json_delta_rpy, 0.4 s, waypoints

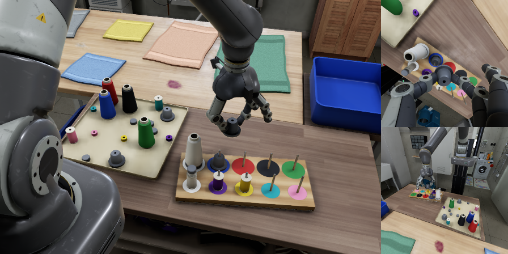R 577 -151 1006, 3 -3 -100, 76 -65 4, 27, tips 0 -27 175, 30 94 176, 0 23 177, -30 95 176. Base. Camera -98 -311 1620, 68 28 -68, 39 -92 0

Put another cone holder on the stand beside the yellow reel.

{"arm": {"position": {"x": -1.3, "y": -48.9, "z": -46.4}, "rotation": {"roll": -0.2, "pitch": -0.3, "yaw": -0.1}, "grip": 0.08, "thumb": {"thumb_x": 0.0, "thumb_y": 11.3, "thumb_z": -3.7}, "index": {"index_x": 0.0, "index_y": 0.1, "index_z": -0.1}, "middle": {"middle_x": 0.0, "middle_y": -16.9, "middle_z": -5.9}, "ring": {"ring_x": 0.0, "ring_y": -0.4, "ring_z": 0.2}}, "base": {"forward": 0.2, "left": 0.0, "turn_left": 0.0}}
